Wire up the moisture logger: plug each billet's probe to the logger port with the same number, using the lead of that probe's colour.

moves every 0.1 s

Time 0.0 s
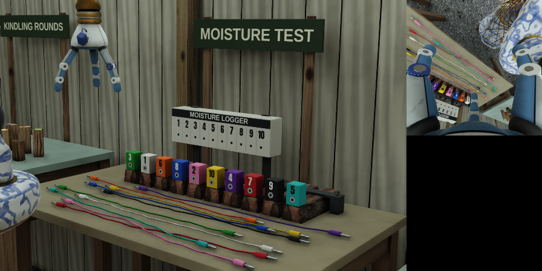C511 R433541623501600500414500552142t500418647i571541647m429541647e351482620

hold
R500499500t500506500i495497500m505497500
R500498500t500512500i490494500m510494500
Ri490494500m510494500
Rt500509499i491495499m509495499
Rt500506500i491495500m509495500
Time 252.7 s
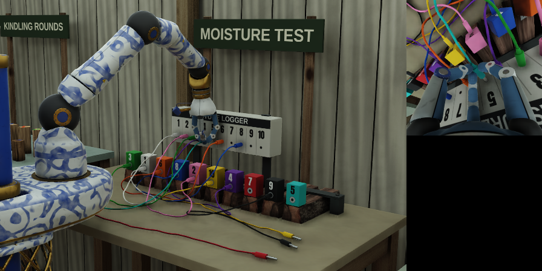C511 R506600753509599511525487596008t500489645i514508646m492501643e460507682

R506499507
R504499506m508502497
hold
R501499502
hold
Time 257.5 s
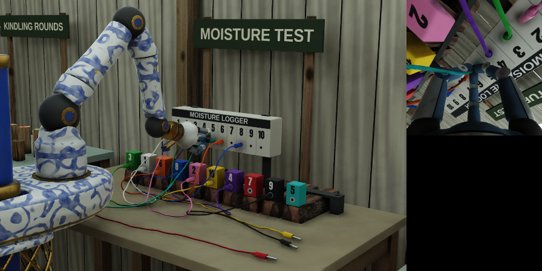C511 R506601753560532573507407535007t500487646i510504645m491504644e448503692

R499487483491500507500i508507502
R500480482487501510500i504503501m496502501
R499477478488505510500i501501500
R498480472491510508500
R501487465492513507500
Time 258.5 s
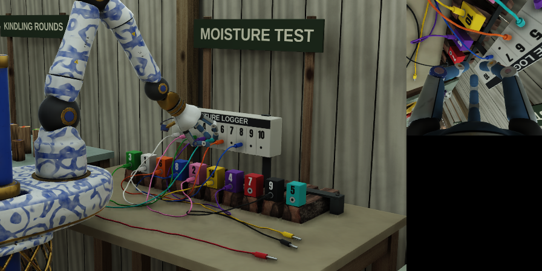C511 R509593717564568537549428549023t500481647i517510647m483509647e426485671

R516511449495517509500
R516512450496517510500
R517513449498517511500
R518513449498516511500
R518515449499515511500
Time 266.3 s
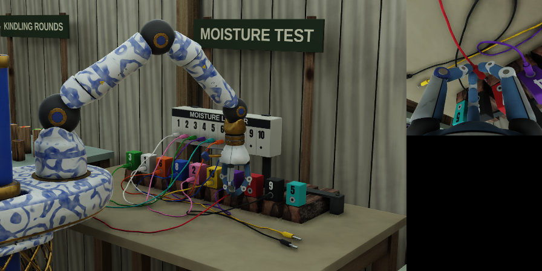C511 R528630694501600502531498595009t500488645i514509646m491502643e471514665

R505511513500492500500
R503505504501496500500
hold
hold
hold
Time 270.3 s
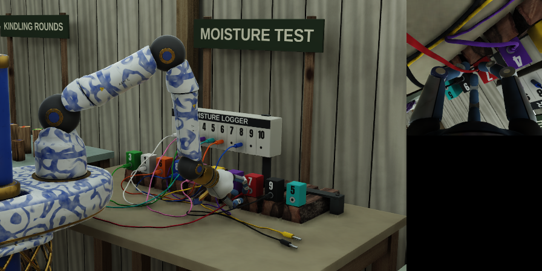C511 R532633700560548564502419559019t500482647i515509646m485508647e478523651

hold
hold
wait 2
R499501500
hold
hold
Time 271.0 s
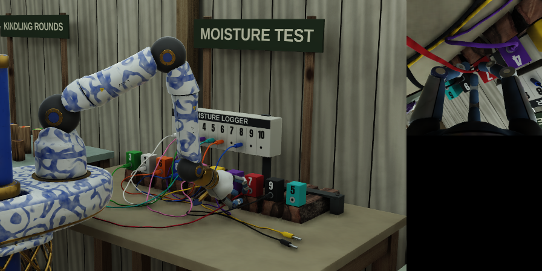C511 R532633700561547564502418558019t500482647i515509646m485508647e479524651

hold
R499500499507500501500t500505500i496498500m505498500
R498500498515501502500
R498501497518502502500t500505500m505498500
R499501498517502502500t500505500i496498500m504497500
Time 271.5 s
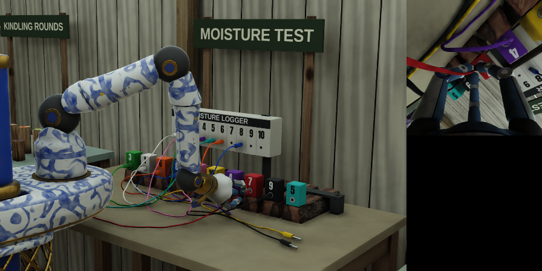C511 R531633700561537570505410544011t500487647i512507646m489507647e481530645

R502501502511501501500i496498500m503498500
R504500505t500503499i497498499m504497498
R506499507t500510495i488493493m513492492
R506499508t500501500i499499500m501500500
R508500510t500501500i499500500m501500500
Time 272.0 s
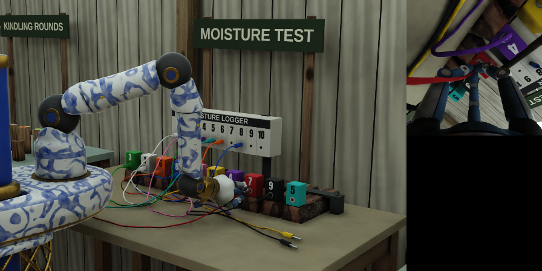C511 R533633701561531573506406535004t500489647i510504646m492503646e483534643

R511500514t500505497i494498497m506498497
R513500517t500511494i488496494m510496494
R515501519t500513493i486495493m512496494
R511503515t500514493i483494492m514494493
Rt500511495i487497495m510497496
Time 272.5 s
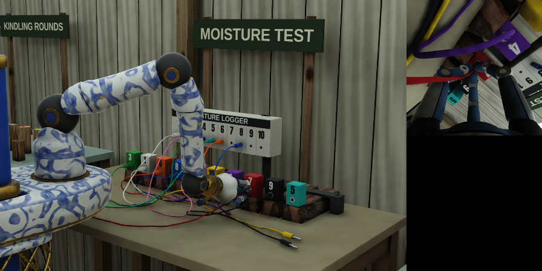C511 R535632704561531573506406534004t500489647i512502645m493501644e483534645

Rt500510495i488498496m509498497
Rt500511494i487497495m510497496
R508503511t500509496i490498497m507499498
R504503505t500505497i493500499m503501500
R499503499t500498499i500504501m496505502
R497501492498500502500t500493500i505506502m491508503
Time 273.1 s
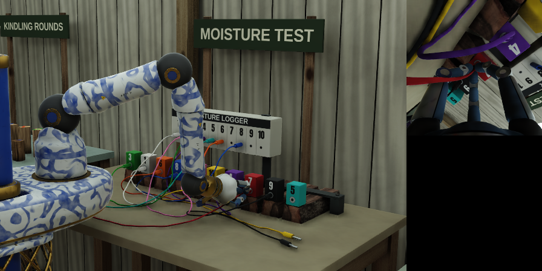C511 R535633704561531573506406535006t500488646i511505645m492504645e483534644

R497496486495500505500t500492500i506506501m490507502
R499487483490500508500i506505501
R501480484487501510500i502503500m497502500
R499480488490505510500
R497483491494509509500
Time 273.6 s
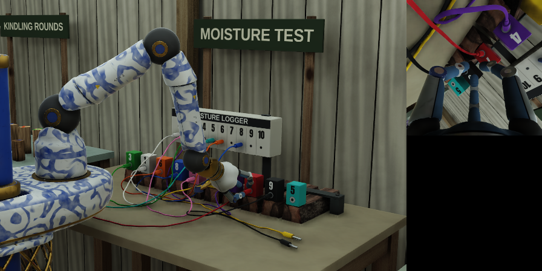C511 R534627696557549566519414547023t500481647i517510646m483509646e475518646

R497485489496513509500
R499486487497515510500
R501488485497516510500
R503490483497516510500
R505492481497516510500
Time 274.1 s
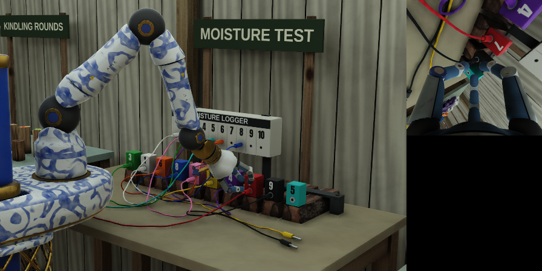C511 R534620687562564545549423542022t500481647i516510646m484509646e465506650

R506494480498516510500
R507495480498516510500
R508496480498516510500
R509497480498516510500
R510499479499516510500
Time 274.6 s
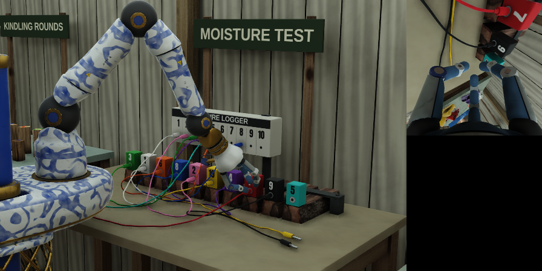C511 R538618676559577525572436526022t500481647i516510646m484509646e460501651

R511500479499516511500
R511500478499516511500
R512501478500516511500
R512502478500515511500
R513503476500515512500
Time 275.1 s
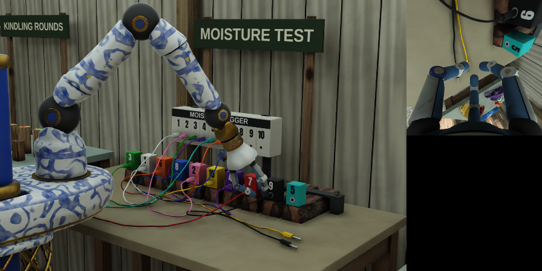C511 R543619665549587511587450506022t500481647i516510646m484509646e461502648

R513503477500515512500
R514504476501514512500
R515505475501514512500
R515506473501514512500
R516507474500514512500
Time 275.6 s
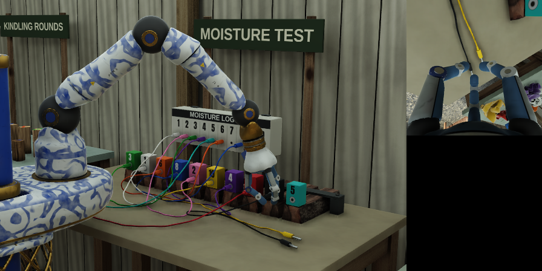C511 R551622651528596502594473479022t500481647i516510646m484509646e469511642

R517509472500514512500
R519511471500514512500
R520513469501514513500
R520515469501513512500
R516517474500511510500
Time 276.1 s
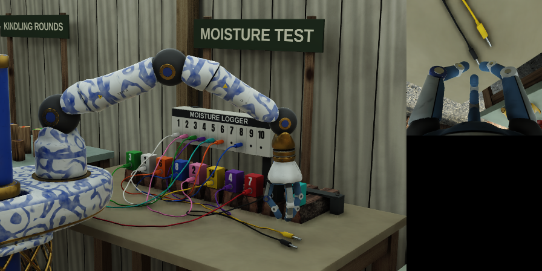C511 R559629637507600500590494458022t500481647i516510646m484510646e481531638

R511515483500508507500
R506509492
R502503497500501501500
hold
hold
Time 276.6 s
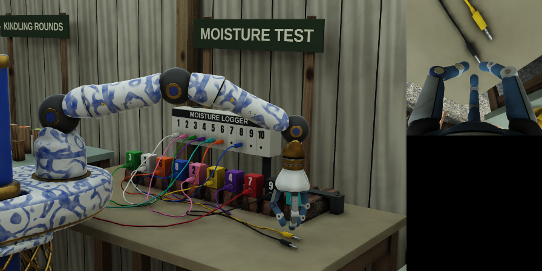C511 R561633632500600501587501451022t500481647i516510646m484510646e485543638

R495504509499501499500
R490510517499502500500
R490518518500503500500
R493525512500503500500
R496525506500503500500
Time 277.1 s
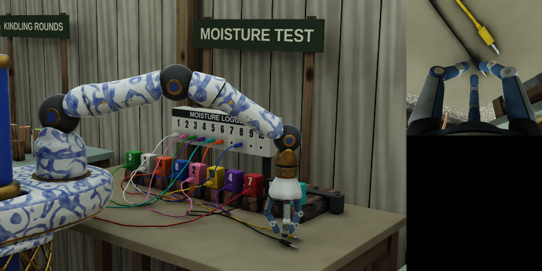C511 R558640638500600500585500448022t500481647i516510646m484510646e485541641

R498522503
R500516501500502500500
R500512501
R500506501
hold
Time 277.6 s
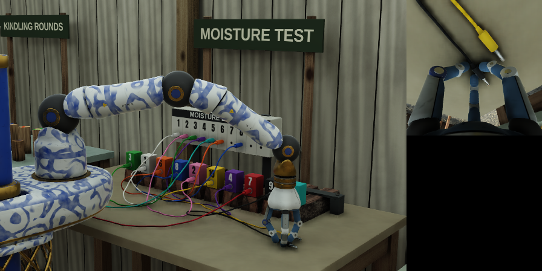C511 R557647639500600500584500445022t500481646i516510646m484509646e486546642

Ri501499501
R500503500500500500500
Rt500502501i499498501m502499501
Rt500504500i497497500m504498500
hold
Rt500505500i498498500m505497500
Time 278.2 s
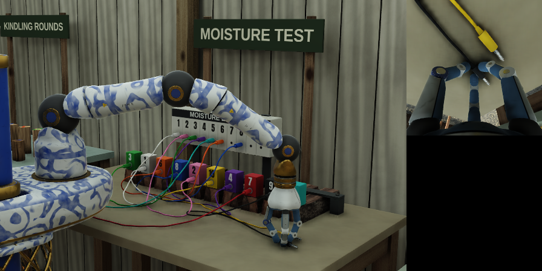C511 R558647639500600500584500445019t500483647i515509647m485509647e486546641

Rt500505500i501500500m501500500
Rt500505500
Rt500506500m499500500
Rt500506500i500499500
Rt500502499i497498499m503498499
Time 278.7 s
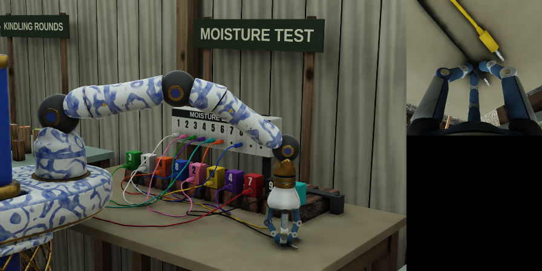C511 R557647639500600500584500445016t500488647i516510647m485508647e486545641

Rt500505497i491495496m508495496
Rt500508495i486492493m513493493
Rt500510494i485492492m513493492
Ri486493493m510497495
Ri486492493m510497495
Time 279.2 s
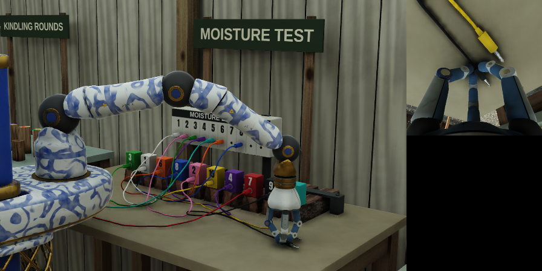C511 R558648639500600500584500445008t500491645i515509646m491502643e486546641

R499502499
R499500499
R499498498
R498491498500496500500
R496483498500492500500
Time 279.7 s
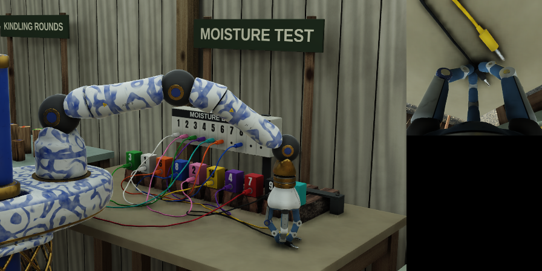C511 R557646639500600500585500447007t500491645i515509646m492502643e486544641

R493474501500487500500
R490468504500483500500
R487466509500482500500
R486468514500482500500
R486471518500482501500e487473500
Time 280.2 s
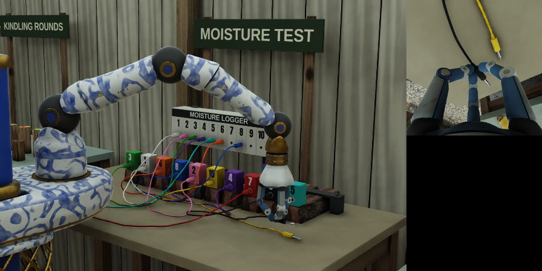C511 R552631642501600500596499473007t500491645i515509646m492502643e480528641

R486473522500481501500
R485475524500481500500
R485477526500481500500
R486478527500482501500
R486480528500482501500
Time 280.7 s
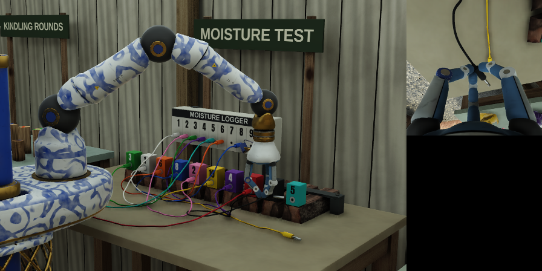C511 R544618655502600500600498508007t500491645i515509646m492502643e473516643

R487482529501482501500
R487482531501482500500
R487484531500482500500
R487485532500481500500
R488486533500481501500
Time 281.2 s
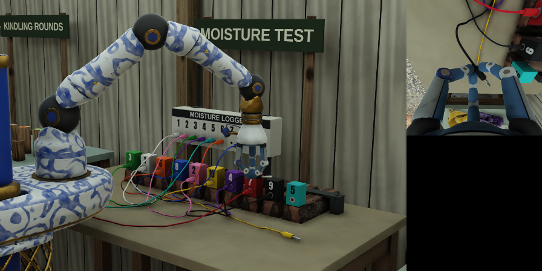C511 R537609671502600500591498541007t500491645i515509646m492502643e468508648

R489486532500482501500
R489488534500482500500e496496507
R490489534500482500500
R491490534500482500500
R491490536501481500500
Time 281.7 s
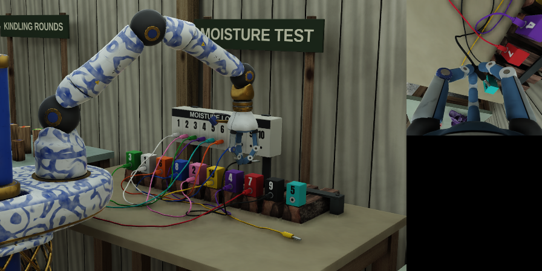C511 R532602689502600501573498568007t500491645i515509646m492502643e466506653

R492492536501481500500
R493493536500482500500
R496495536500482500500
R497496537500482500500
R501499537500481500500
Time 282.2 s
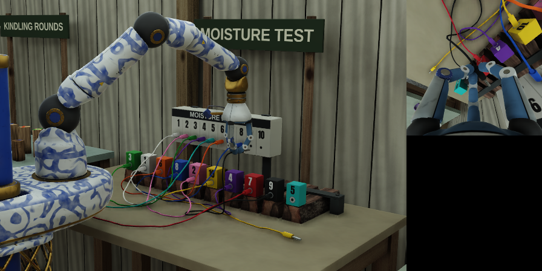C511 R529599708502600501546498589007t500491645i515509646m492502643e467508661

R504502536500482500500
R507505529501485500500
R507505520501490500500
R505503509500495499500
R502501503500498499500
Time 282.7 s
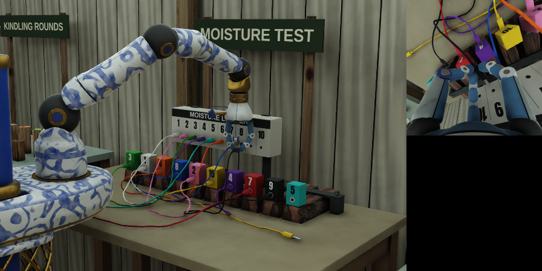C511 R532601721501600502524498597007t500491645i515509646m492502643e472516668

hold
hold
R501498501
R503496503
R505497505
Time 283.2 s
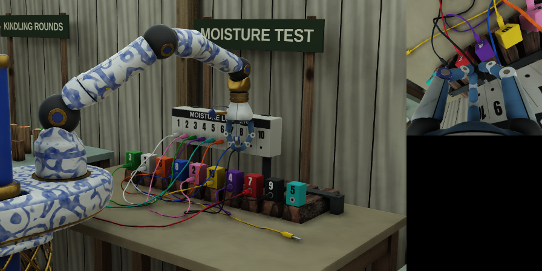C511 R532600722502600502524498597007t500491645i515509646m492502643e473516669

R505499507
R506499507
R506500507
R504501505505500496500
R502501504510500492500
